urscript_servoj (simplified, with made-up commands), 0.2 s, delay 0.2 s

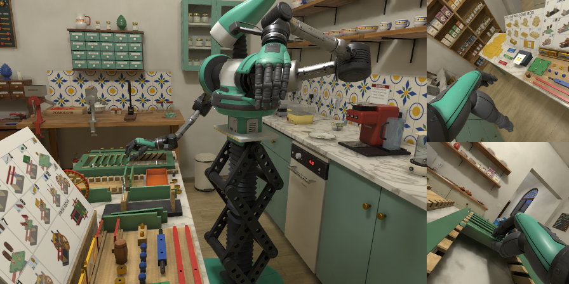R joints -10 54 -36 112 -61 -54 113, 443 -289 913, 69 -12 -71, 69 -17 70, 2, tips 15 37 124, 23 53 126, 6 54 125, -10 43 56, -22 41 51. L joints 76 131 -51 123 85 -83 52, 234 567 1279, 1 0 -100, -57 -82 -1, 96, tips 15 12 123, 21 -106 124, 4 -106 125, -13 -107 122, -28 -104 102. Torso joints 381. Base. Camera 613 1180 1366, -37 -89 -25, -92 38 2
right: servoj([-0.1776, 0.9506, -0.6326, 1.9595, -1.0645, -0.9359, 1.9666])
right: rq_move(249)
right: set_thumb([0.015, 0.037, 0.124])
right: set_index([0.023, 0.053, 0.126])
right: set_middle([0.006, 0.054, 0.125])
right: set_ring([-0.010, 0.043, 0.056])
right: set_little([-0.022, 0.041, 0.051])
left: servoj([1.3214, 2.2949, -0.8946, 2.1469, 1.4806, -1.4443, 0.9030])
left: rq_move(0)
left: set_thumb([0.015, 0.012, 0.123])
left: set_index([0.021, -0.106, 0.124])
left: set_middle([0.004, -0.106, 0.125])
left: set_ring([-0.013, -0.107, 0.122])
left: set_little([-0.028, -0.104, 0.102])
set_torso([0.381])
set_base([0.000, 0.000, 0.0000])

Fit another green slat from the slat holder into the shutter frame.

right: servoj([-0.1548, 0.9205, -0.6405, 1.9078, -1.0954, -0.9154, 1.9918])
right: rq_move(255)
right: set_thumb([0.016, 0.051, 0.120])
right: set_index([0.022, 0.046, 0.123])
right: set_middle([0.005, 0.048, 0.122])
right: set_little([-0.021, 0.041, 0.052])
left: servoj([1.3203, 2.2933, -0.8940, 2.1463, 1.4799, -1.4447, 0.9039])
